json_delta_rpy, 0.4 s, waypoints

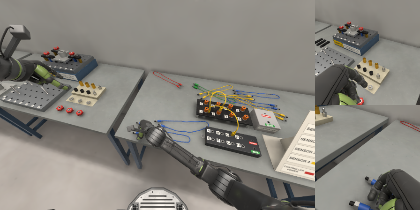R 434 110 13, 2 48 -88, 100 -4 0, 11, tips 17 28 105, 18 64 107, 7 44 73, -10 40 65, -21 39 59. L 471 364 336, 30 -36 -88, -76 -64 0, 48, tips 15 -4 124, 15 -90 125, 7 -44 75, -10 -40 66, -21 -39 59. Base. Head 0 48. Camera 101 3 619, 67 0 -74, 0 -100 0

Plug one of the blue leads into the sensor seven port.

{"right": {"position": {"x": 0.0, "y": 0.0, "z": -4.0}, "rotation": {"roll": -0.4, "pitch": -0.4, "yaw": -0.3}, "grip": 0.14, "thumb": {"thumb_x": 0.0, "thumb_y": -1.2, "thumb_z": 1.2}, "index": {"index_x": -0.9, "index_y": 2.8, "index_z": 1.0}, "middle": {"middle_x": -0.1, "middle_y": -0.3, "middle_z": 0.1}, "ring": {"ring_x": 0.0, "ring_y": 0.0, "ring_z": 1.0}, "little": {"little_x": 0.0, "little_y": 0.1, "little_z": 0.5}}, "left": {"position": {"x": -0.3, "y": -0.1, "z": 0.1}, "thumb": {"thumb_x": 0.0, "thumb_y": 0.1, "thumb_z": 0.0}, "middle": {"middle_x": 0.0, "middle_y": 0.0, "middle_z": 0.1}, "ring": {"ring_x": -0.1, "ring_y": 0.2, "ring_z": -0.8}, "little": {"little_x": 0.6, "little_y": -0.2, "little_z": 0.4}}, "base": {"forward": -0.3, "left": -0.6, "turn_left": 0.0}, "head": {"pan": -0.1, "tilt": -0.1}}
